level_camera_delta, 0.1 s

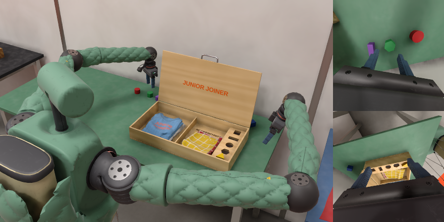R 466 960 1221, -29 94 17, -50 0 -87, 100. L -104 1078 1897, -1 100 0, -50 -1 87, 52. Base. Camera 1172, 0 56 83, 100 0 0

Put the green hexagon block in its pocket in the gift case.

R500500500 L495519501499497500496 B500500500
